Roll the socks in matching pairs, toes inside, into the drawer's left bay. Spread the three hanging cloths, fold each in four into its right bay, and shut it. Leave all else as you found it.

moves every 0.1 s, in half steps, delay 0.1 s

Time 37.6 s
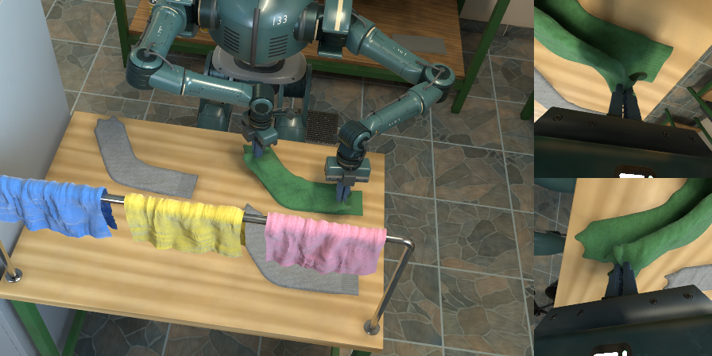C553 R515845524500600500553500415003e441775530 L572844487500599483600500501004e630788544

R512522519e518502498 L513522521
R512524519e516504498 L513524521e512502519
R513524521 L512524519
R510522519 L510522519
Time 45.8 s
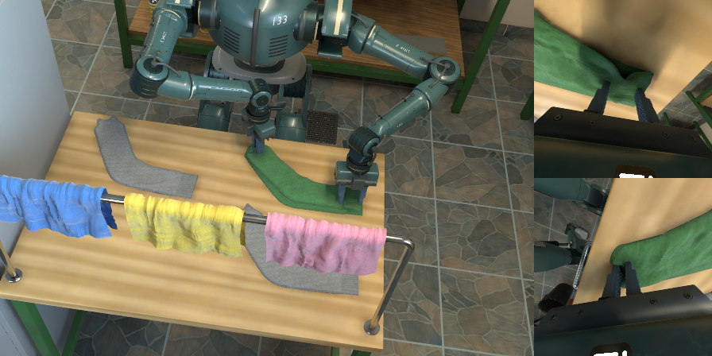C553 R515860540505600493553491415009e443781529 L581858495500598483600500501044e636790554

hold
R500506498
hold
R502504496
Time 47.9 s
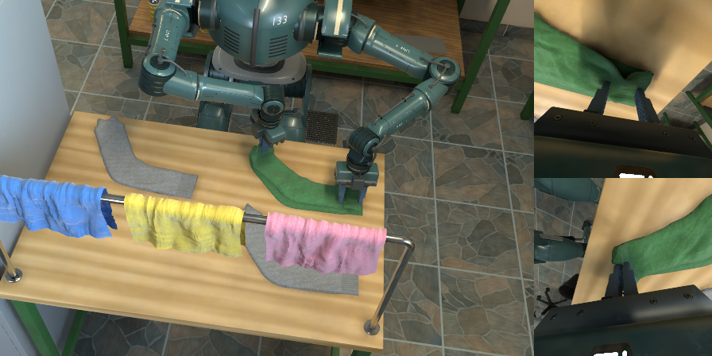C553 R519851534495599509552511415004e449779528 L581858495500599483600500501044e636790554

R512490482511500507500
R508494487507500505500
R507496491504500503500
hold
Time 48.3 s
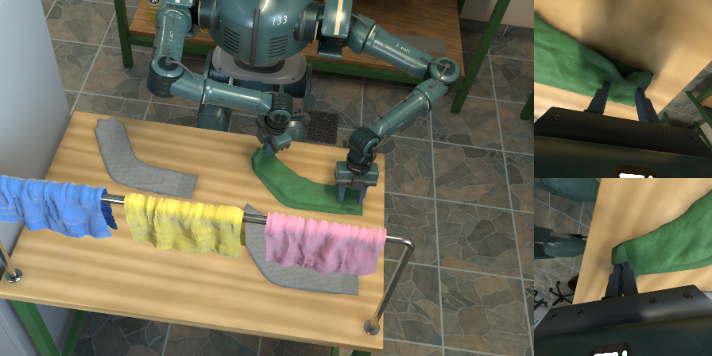C553 R521848530490598517551520417004e454779528 L581858495500599483600500501044e636790554

hold
hold
hold
R502500496502500500500
R503500492504500502500
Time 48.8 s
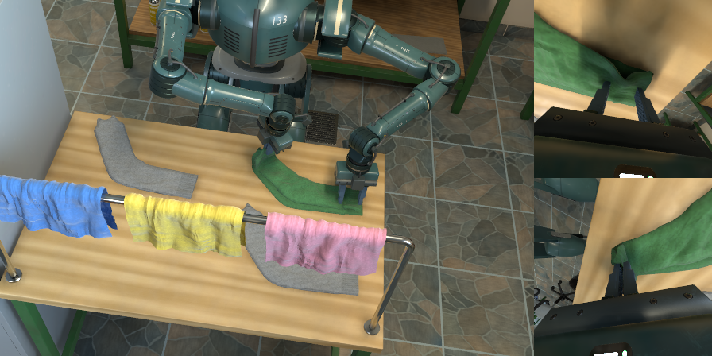C553 R522848530489598518551521417004e455779528 L581858495500599483600500501044e636790554

R508502487507500505500
R512502482509498507500
R514504480511498507500
R512504480513500506500
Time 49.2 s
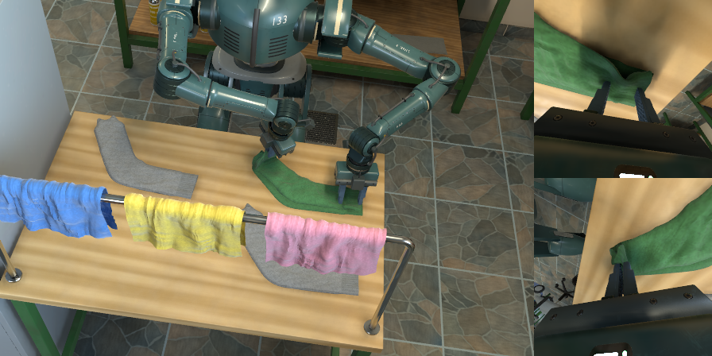C553 R523848527486597522551526418004e458781528 L581858495500599483600500501044e636790554

R510506481513500506500
R510506481511500507500
R510508485511498507500
R510510487511498507500
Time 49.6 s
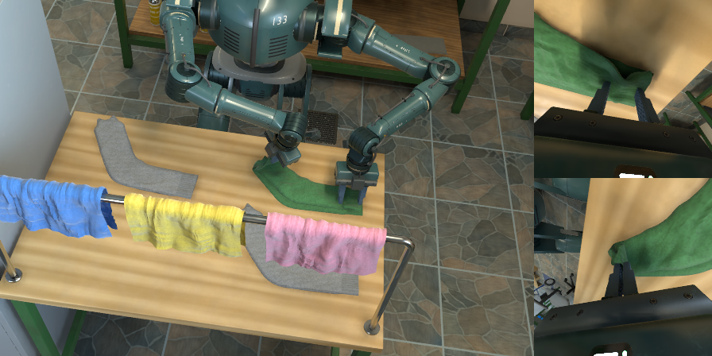C553 R526849523482593531549536421004e465784529 L581858495500599483600500501044e636790554

R510514485511500507500
R508518485509500507500
R506522487509500507500
R507520491509500507500
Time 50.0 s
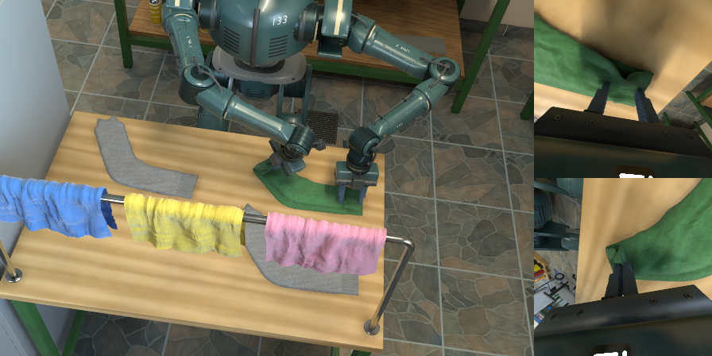C553 R528852520477590538548544424004e474788531 L581858495500599483600500501044e636790554

R505516493509500505500
R503510496
R500506498
hold
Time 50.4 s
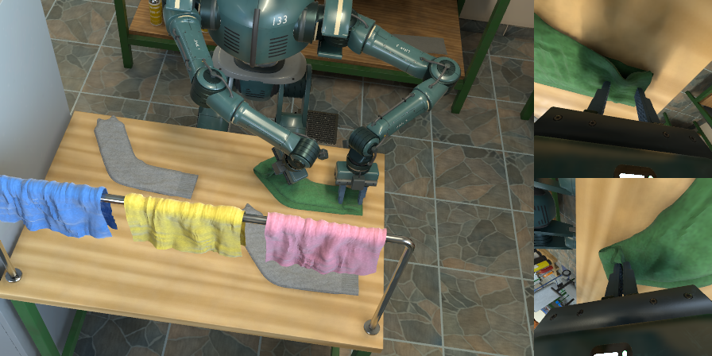C553 R529855519474587542546550427004e480791533 L581858495500599483600500501044e636790554

hold
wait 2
R502500500500500500510
R502502498498500498504
R502502498496500497500
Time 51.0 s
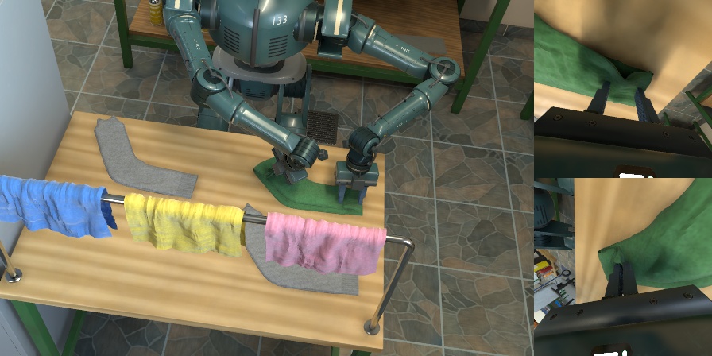C553 R529856518474587542546550426009e480791533 L581858495500599483600500501044e636790554

R500500498494500497497
R502500498494500497509
R503502496494500497500
R503502496494500497504
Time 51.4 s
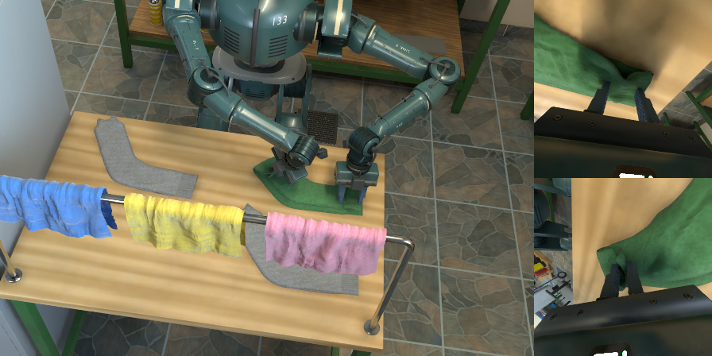C553 R529856518476589539547546425015e478790532 L581858495500599483600500501044e636790554

R503502496494500497500
R502500496494500497505
R503500496493500495500
R503500496493500495500
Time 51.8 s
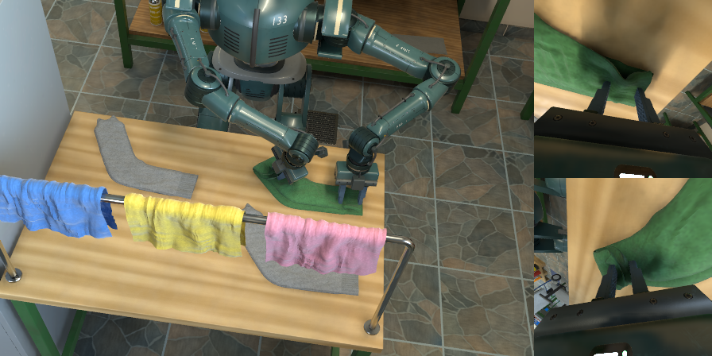C553 R530856517478591534548541423024e476789531 L581858495500599483600500501044e636790554

R505502493493500495500
R505500491491500495500
R507500489489500493500
R508500487489500491503
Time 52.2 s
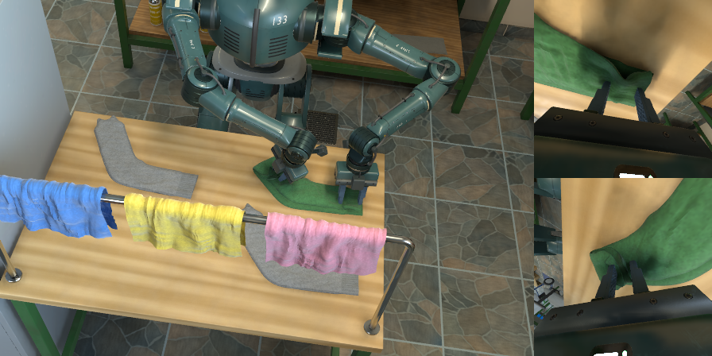C553 R531856516482594529550535421024e474788531 L581858495500599483600500501044e636790554

R508500485489500491500
R508498485487500494500
R510498485487500494500
R510500485489500493500
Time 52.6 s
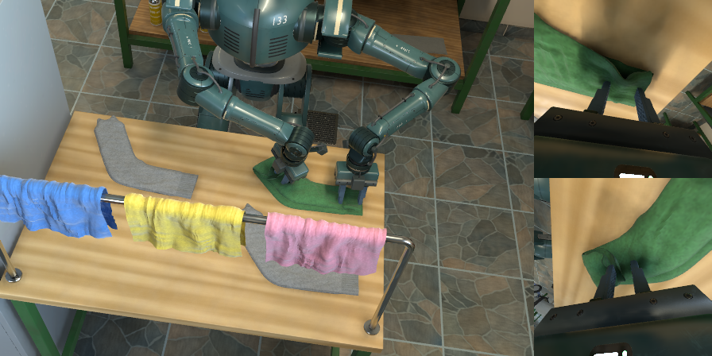C553 R532856513487597521552525418027e472787530 L581858495500599483600500501044e636790554

R508500487493502495500
R505500491
R503500496498500498500
hold
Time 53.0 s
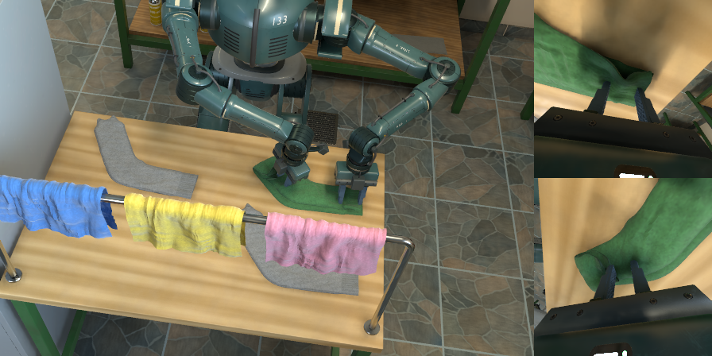C553 R534856510491598516552518416027e471786530 L581858495500599483600500501044e636790554

hold
R500496498498500500500
R500490498498500500503
R502482498496500498500
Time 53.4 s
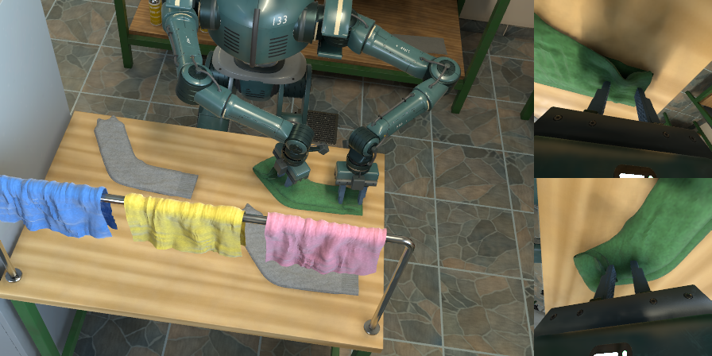C553 R534856510491599515552517416027e471786530 L581858495500599483600500501044e636790554

R502476498494500497503
R502472496491500495500
R502472496491500495500
R503472496491500495500
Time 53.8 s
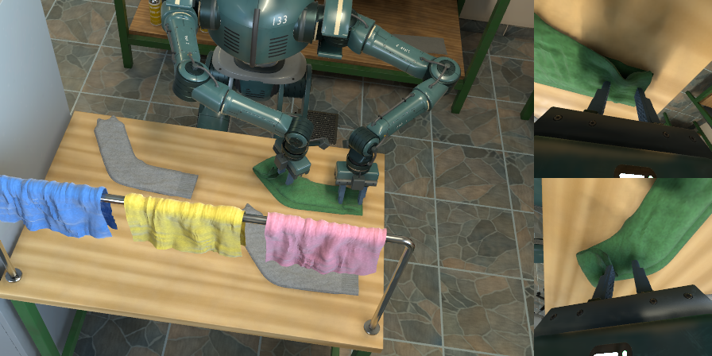C553 R534851509493599510553512416031e469782529 L581858495500599483600500501044e636790554

R503474496493500495500
R502480496496500497503
R500488498496500498500
hold
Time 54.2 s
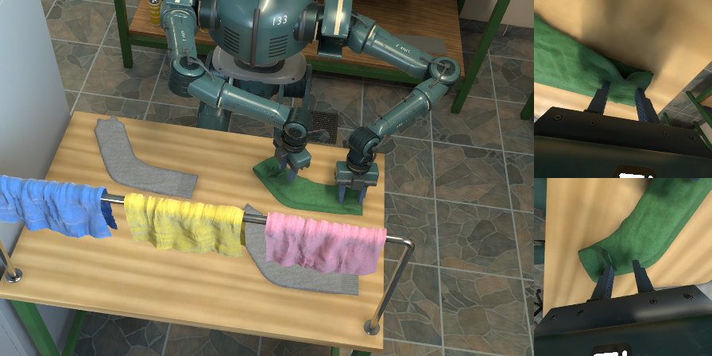C553 R535846509496600505553506415034e466779529 L581858495500599483600500501044e636790554

R500498500
hold
hold
R496488498500498500500 L500492500
R492474497500494498500 L500482500
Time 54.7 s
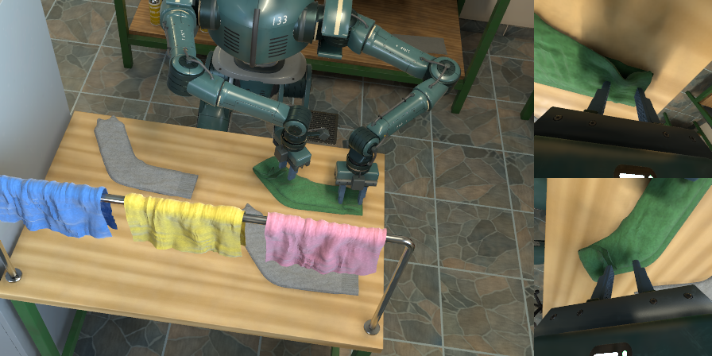C553 R535845509497600504553505415034e466778529 L581858495500599483600500501044e636790554

R481454496498490496500 L500464500
R471442495495486495500 L502448500
R463446494496482497500e456464501 L502448500502502500500
R457458495496480498500e452468504 L502456500502506500500
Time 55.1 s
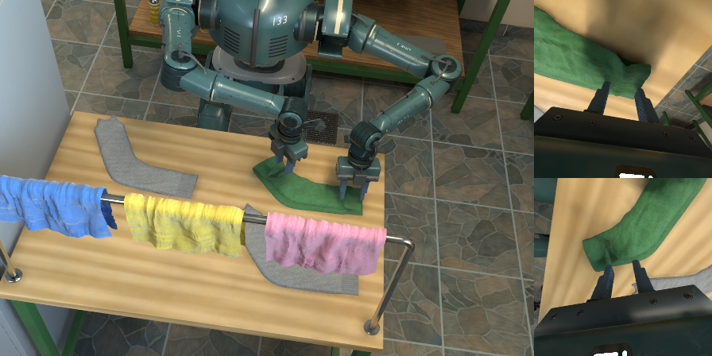C553 R531837508499600502559502419034e460773529 L581851495500599483600500501044e636789554

R451470496498482498500 L502464502504510500500
R447474494500482500503 L504466503506512497500
R443478497502482500500 L504468503506512497500
R441480497500480500500 L506470501504512500503
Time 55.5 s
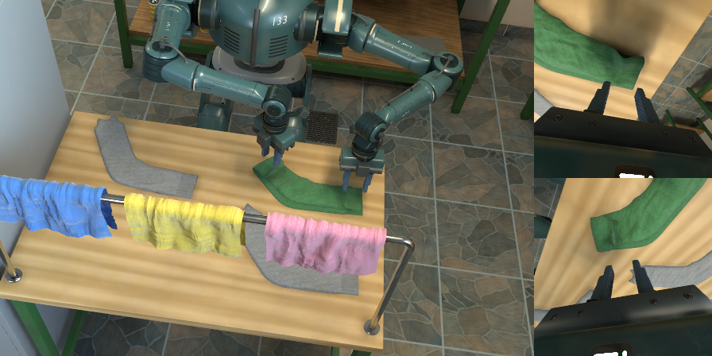C553 R521829507500600500569500428036e450768530 L582843495500599486600500495044e637787555

R435482498500480500500 L508470503506512499500
R433484496500482502500 L511472505506512499500
R429484497500482502500 L511474505506512499500
R425484499500482500503 L513476505506510499500
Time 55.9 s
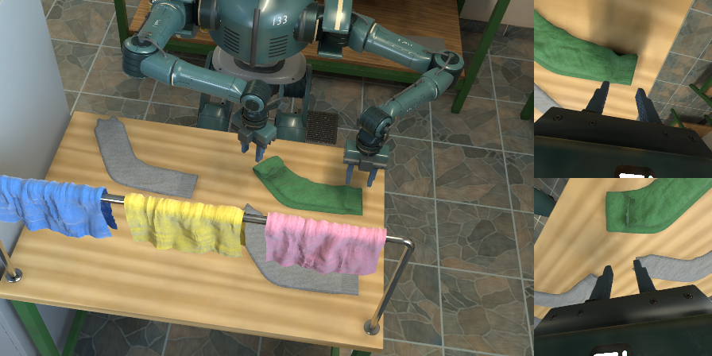C553 R508825506500600500579500438037e437767532 L583837496499599489599500486047e637785555

R421486500500482500500 L513478505506512497500
R417490498500482500504 L515478504504512498500
R413492499500480502500 L515482506504512500500
R411492499502480502500e434498536 L517484506506512499500
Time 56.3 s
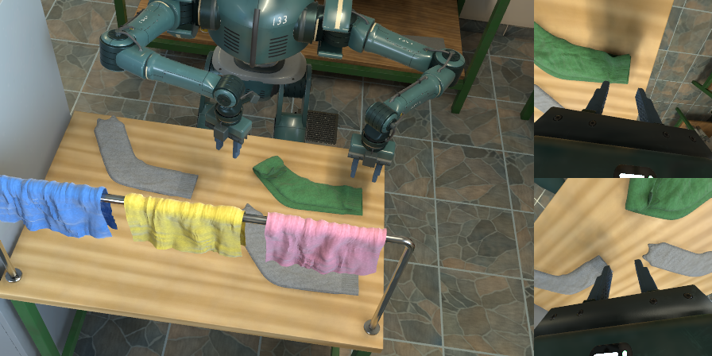C553 R492822506500600500586500449041e423767537 L586832497499600493597499477047e637784556

R405492499502482500500 L519486506506512497500
R401494500500482500503 L517488506506512499503
R402496502500482500500 L519492508506510499500
R407498501500484502500 L519496508504510500500
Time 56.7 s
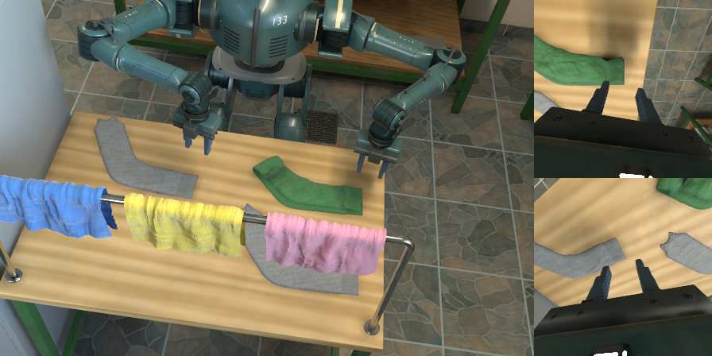C553 R472821506500600500592500462044e408768546 L590829498499600497595500469049e638783557

R428500501500488502500 L515498506504508498500
R452500500500492502500 L508500503
R478500501500496500500 L504500500502502500500
hold
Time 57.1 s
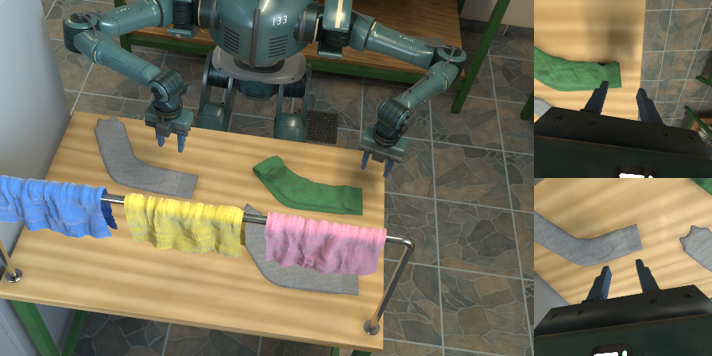C553 R456820506500600500596500471044e399770554 L593828500500600500593500464050e638783558

R500500500
hold
hold
B498504494
B493511482
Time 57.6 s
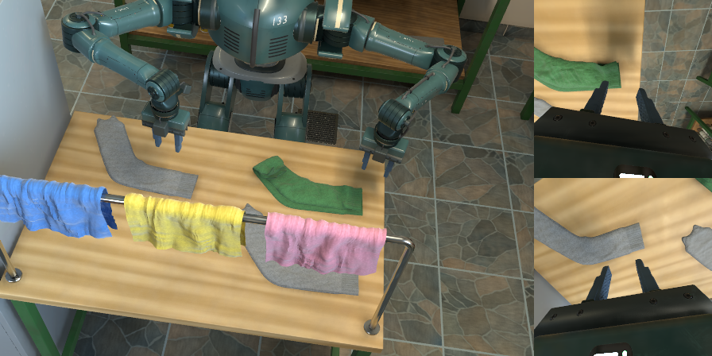C553 R455820506500600500596500471044e398770554 L593828500500600501593500463050e638783558

B488519469
B485525459
B482530451
B480534445
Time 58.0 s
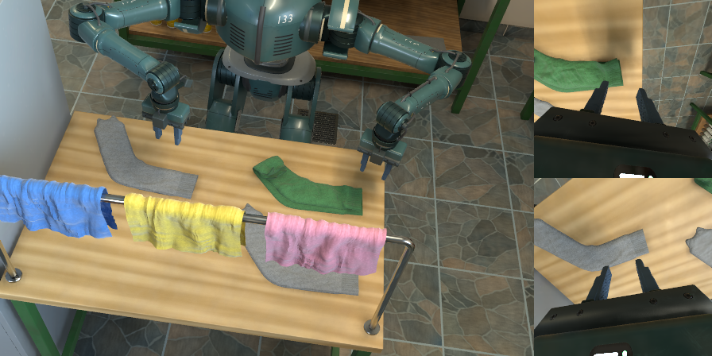C553 R455820514500600500593500464044e401770567 L591828497500600501590500456050e641783552

B479536443
B480534445
B482531450
B485527457
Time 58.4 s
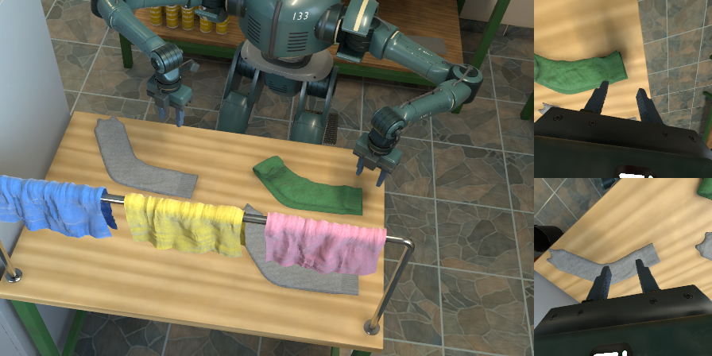C553 R455820531500600500586500449044e411770592 L588828492500600501581500442050e645783538

B488520467
B492513478
hold
hold
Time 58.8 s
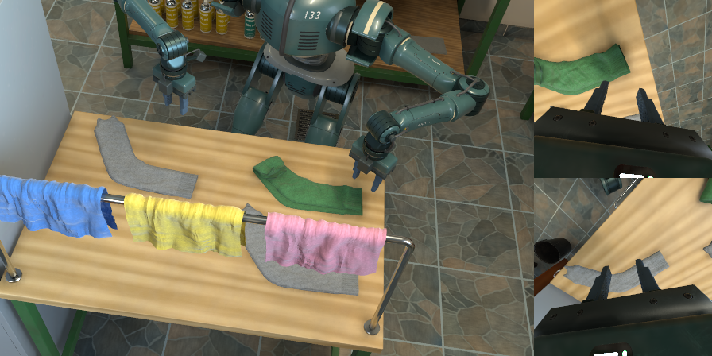C553 R457820541500600500580500441044e419770606 L585828489500600501575500434050e647783529

hold
L491502505 B500501499
L481506512499502498497
L466512522496506497500
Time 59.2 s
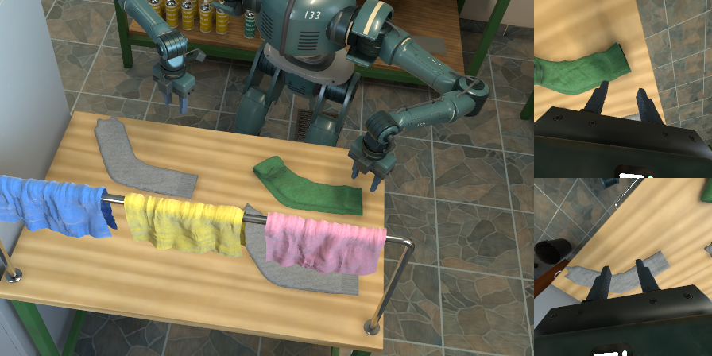C553 R457820541500600500580500440044e420770606 L584828489500600500575500434050e647783528

L450516530496506497500
L441520534496508497500
L439522535496508497500
L439522535496508497500
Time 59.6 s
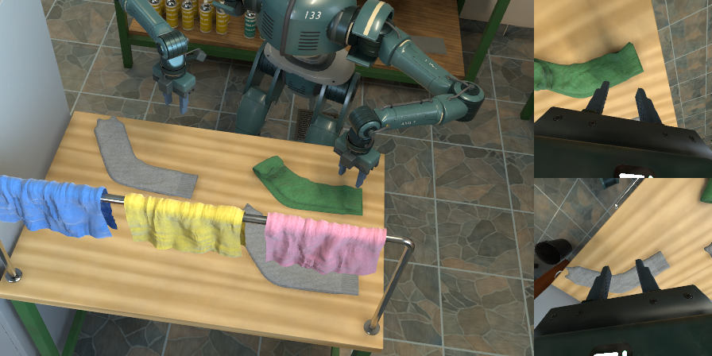C553 R457820542500600500580500440044e420770607 L574831494502600498572497430047e642784524

L439520535496508497497
L439520538496508496500
L439520538496508496500e445504467
L439520535496508497500e444500470
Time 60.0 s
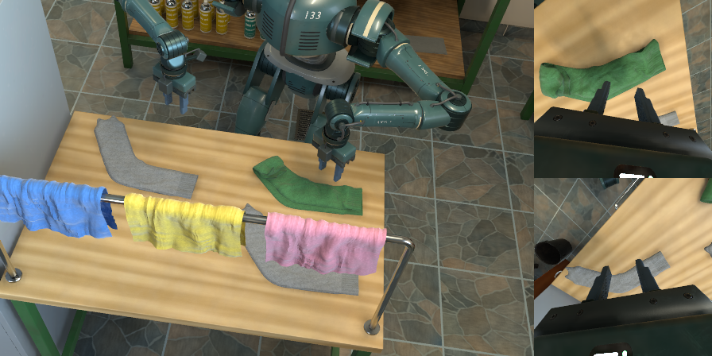C553 R457820542500600500580500440044e420770607 L562836502505600495567493427044e633786517

L438520533496508497500e438504471
L438520536496508497500e435510473
L439520535495508498497
L439520535495508498500
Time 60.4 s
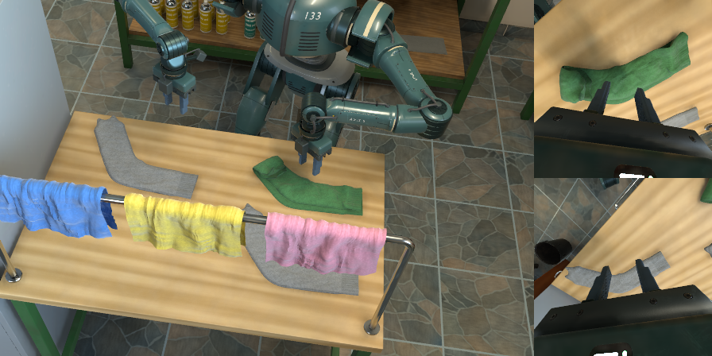C553 R457820542500600500580500440044e420770607 L548840509507599491563489423044e619787511

L439520535496508497500
L439520535496506497500
L439520535496506496497
L441518534496508496500
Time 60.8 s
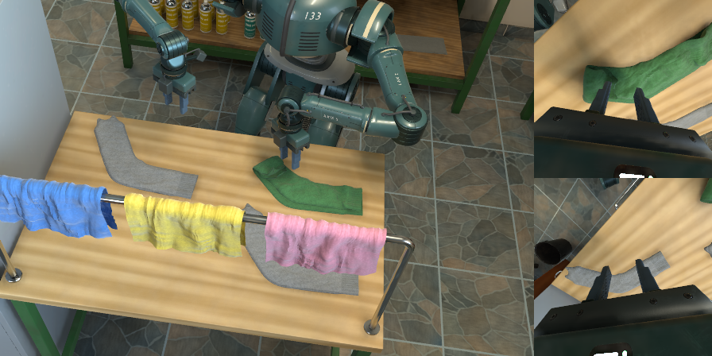C553 R457820541500600500580500440044e420770607 L535844517509599488558485420041e604790507

L445518533496508497500
L459514525497506499500
L474510515
L488504506
